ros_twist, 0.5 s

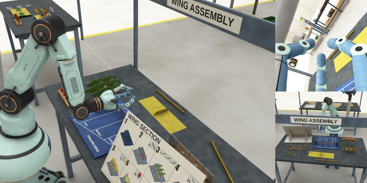R 440 -201 239, 100 1 -1, -1 0 -100, 26, tips 0 -21 146, 18 11 146, -18 11 146. Base. Camera -67 -1128 939, 43 72 -54, 86 -50 1

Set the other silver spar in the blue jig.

twist: {linear: {x: 0.133, y: -0.059, z: 0.046}, angular: {x: -0.18, y: 0.40, z: -0.18}}
gripper: {position: 0.026}
thumb: {thumb_x: 0.000, thumb_y: 0.000, thumb_z: 0.000}
index: {index_x: 0.000, index_y: 0.000, index_z: 0.000}
middle: {middle_x: 0.000, middle_y: 0.000, middle_z: 0.000}
cmd_vel: {linear: {x: 0.000, y: 0.000}, angular: {z: 0.000}}
